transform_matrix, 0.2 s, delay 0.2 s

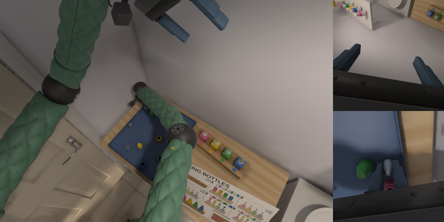R 935 55 37, 0 0 -100, 40 92 0, 18. L 659 -281 913, 0 -75 -67, 42 61 -68, 110. Base. Camera 335 -315 1169, 46 17 -87, 25 -97 -6
right matrix: -0.916 0.402 0.001 0.935 0.402 0.916 -0.001 0.055 -0.001 -0.001 -1.000 0.037; gripper: 0.018
left matrix: -0.908 0.418 0.003 0.659 0.276 0.605 -0.746 -0.281 -0.314 -0.677 -0.665 0.913; gripper: 0.110
base: 0.000 0.000 0.000

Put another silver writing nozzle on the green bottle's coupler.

right matrix: -0.914 0.405 0.002 0.917 0.405 0.914 -0.002 0.010 -0.003 -0.001 -1.000 0.098; gripper: 0.000
left matrix: -0.908 0.418 0.003 0.659 0.276 0.606 -0.746 -0.280 -0.314 -0.677 -0.666 0.913
